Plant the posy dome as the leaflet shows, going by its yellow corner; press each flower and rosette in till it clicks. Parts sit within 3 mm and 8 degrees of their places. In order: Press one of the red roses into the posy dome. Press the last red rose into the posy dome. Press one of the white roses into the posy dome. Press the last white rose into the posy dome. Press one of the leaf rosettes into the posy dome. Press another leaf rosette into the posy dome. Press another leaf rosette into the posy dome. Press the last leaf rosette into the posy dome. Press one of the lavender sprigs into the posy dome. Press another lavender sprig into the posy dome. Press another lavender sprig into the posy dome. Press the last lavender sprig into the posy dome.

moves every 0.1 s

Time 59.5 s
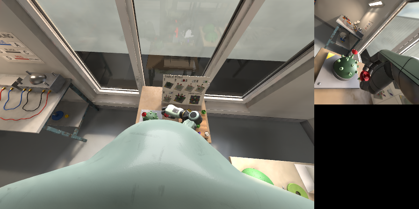C560 R514696340476594523420468550033t519529648i531581650m507580649r486552567e500664251

R457502508499493511500
R462505507499494511500
R473508504500496508500
R484510502
R493506501
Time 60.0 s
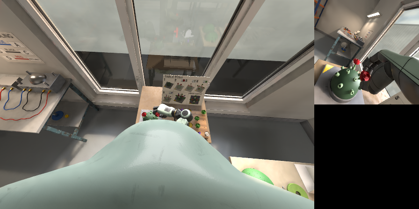C560 R498700342463591520421458544033t519529648i531581650m507580649r486552567e499664250

R498502500
hold
hold
hold
R499501501498499501500
R498503502497499501500
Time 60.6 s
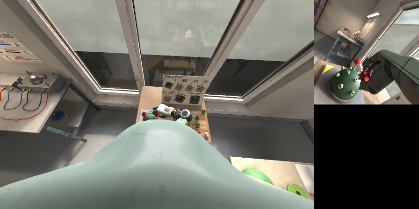C560 R498700343463591519421458544033t519529648i531581650m507580649r486552567e499664251

R498505502
R498505500
R498504500
R497505500
R497505500
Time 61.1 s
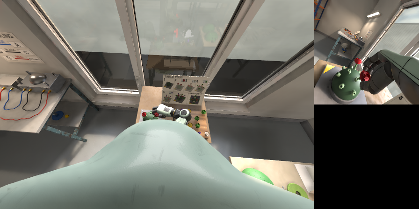C560 R497703343462591518421458545033t519529648i531581650m507580649r486552567e500664251

R498505500
R498505500
R498505500i497482495m500485495
R498504500
R499503500
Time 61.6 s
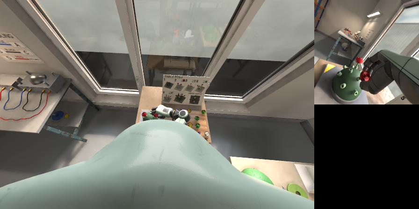C560 R495705343462591518421458545033t519529648i531581650m507580649r486552567e499664251

R500500500
hold
hold
hold
hold
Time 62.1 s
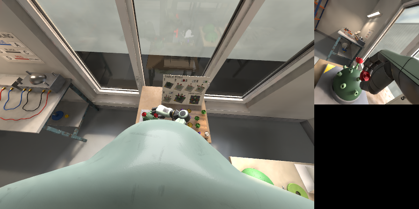C560 R495705343462591518421458545033t519528648i531581650m507580649r486552567e499664251

hold
R500501501500499500500t503528492i498484496m500488496
Rt501512497i499493498m500495498
Rt499500500i500501500m500500501
Rt500499500m500501500
hold
R501500500t499500500i500501500m500501500
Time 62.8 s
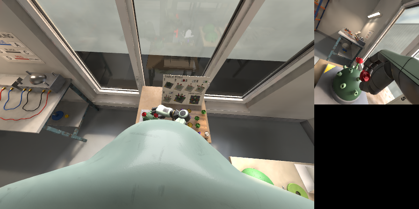C560 R496705343462591518421458544037t520526649i531583650m507581650r486552567e499664251

R504494500t500498500i500502500m500502500
R509489499t500495500i499506500m500507500r500499502
R515487495499501500500t500493500i499510500m500511500r500498506
R520487492499503500500t500495500i499509499m500509500r500499507
R528491488497507499500i500504500m501504500r500499506
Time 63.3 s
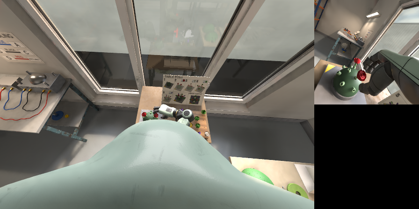C560 R502699341462591518422458546053t519520649i530592650m508592650r487550572e500663252

R535497484495511498500r500499506
R539503480494512497500i500499500r500498505
R540507478494511495500i500499500r500498504
R541509478494510492500
R541511477495508490500r500500501
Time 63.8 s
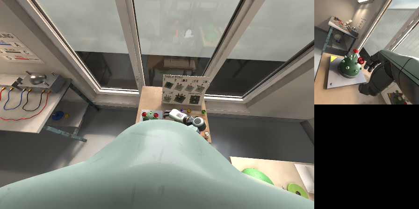C560 R524701330473595516431469565054t519519649i530592650m508592650r487548579e499664249

R541512478497507488500
R541512479498505486500
R542511479498504485500
R542510481499504484500
R543510483500503484500
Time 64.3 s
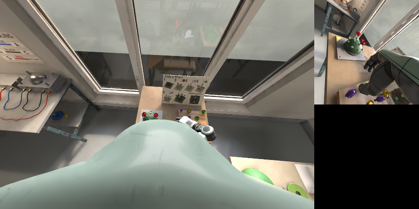C560 R548707318498599515433487573054t519519649i530592650m509592650r487549580e499664249

R543510484500503485500
R539511486500503487500
R533512489501502489500
R523513493
R513513496500500497500
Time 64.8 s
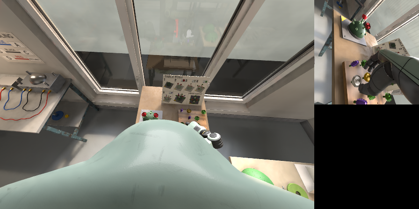C560 R568714311518597517435499576054t519519649i530592650m509592650r487549580e502663250

R506508499
hold
hold
hold
R499504499
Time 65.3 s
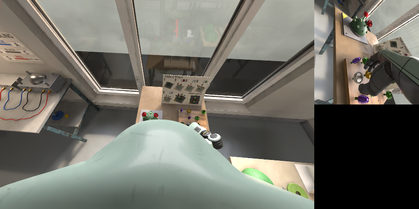C560 R570716311520597517435500576054t519519649i530592650m509592650r487549580e502663250

R498509498500501499500
R499513498
R499514499t500502500i500498500m500498500
R500513500t500505500i500495500m500495500
R500511500i500495500
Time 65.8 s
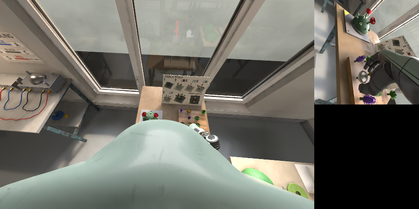C560 R569722310521596517436501576050t519521649i530590650m508590650r487549580e501664250

R500507500t500505500i500495500m500495500
R500504500t500504500i500495500m500495500
Rt500504500i500495500m500495500
Rt500504500i500494500m500495500
Rt500499500i500494500m500495500
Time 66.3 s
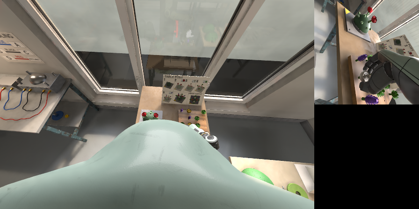C560 R570725310521596517435501576038t519526649i531583650m508583650r487549580e501664250

Rt500506499i500497499m500497499
Rt502519496i499492498m499493497r500500497
Rt503533491i498487496m499488495r500500496
R500498500t503535489i498484495m499486494
R499496500t503534489i498482495m499484494r500500497
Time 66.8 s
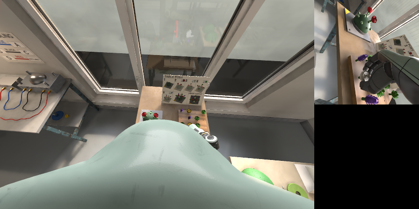C560 R570724310521596517436501576033t519529648i531582650m508581649r487549576e501664250

R499492500r500500497
R500489500r500500497
R500485500r500501497
R500482500r500501497
R500483500
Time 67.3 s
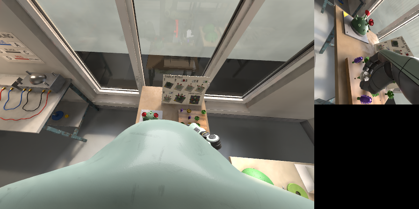C560 R569717310521596517436501576033t519529648i531582650m507581649r487549571e501664250

R500486500r500501497
R500492500
hold
Ri498481494r500501498
hold
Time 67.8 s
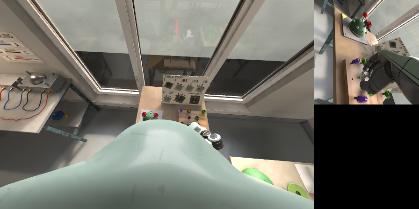C560 R569713310521596517436501576033t519529648i531582650m507581649r486551568e501664250

R500498501
R498492501500500501500
R494485503
R486480509502499502500
R476478515504498503500
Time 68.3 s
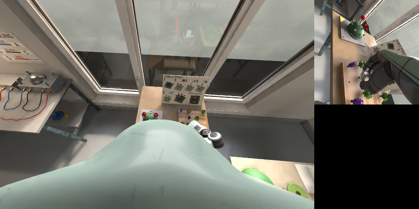C560 R566707312519597518435499576033t519529648i532581650m507581649r486551567e500664250

R468480522504498503500
R462484528504498503500
R460488531503498503500
R461491533501498503500
R461493534500498502500
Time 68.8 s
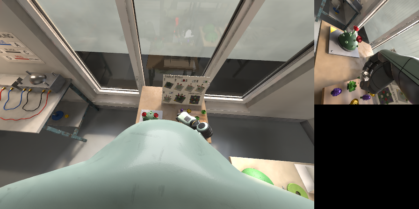C560 R546699328514597522433492574033t519529648i532581650m507581649r486551567e495663246

R461494534499498502500
R461495533496498502500
R461496533494497501500
R461497531493497501500
R461497530492497501500
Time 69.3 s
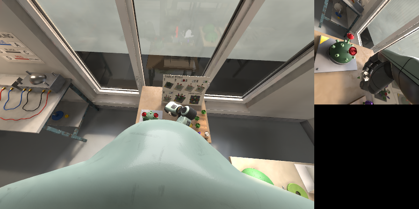C560 R524696346512598513430499571033t519529648i532581650m507581649r486551567e499664250

R458497528490497500500
R456498526488497499500
R454499524486497499500
R451500522484497500500
R452502517485498500500
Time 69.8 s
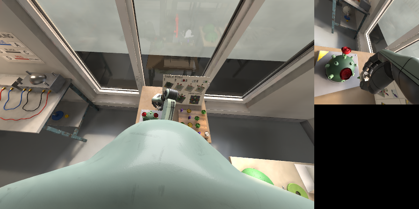C560 R498696358514598488426519565033t519529648i532581650m507581649r486551567e502661270

R457505510487498499500
R468508504491499500500
R481509499496500501500
R492507497499500501500
R498503498
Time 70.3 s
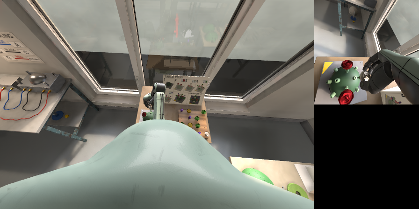C560 R484699360515595473425529560033t519529648i532581650m507581649r486551567e499659278

R500501500
hold
hold
R500501499502500500500
R500503497506500500500
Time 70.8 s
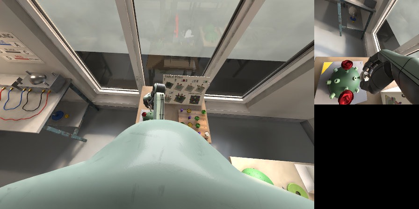C560 R483700360515596475425528560033t519529648i532581650m507581649r486551567e499660277

R499504496506500500500
R499504497
R500504498
R500505498
R500505498
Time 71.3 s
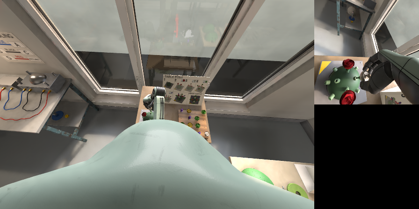C560 R483702359515597480425524562033t519529648i532581650m507581649r486551567e499661272

R500500500
hold
Ri496481494m501484494
hold
hold
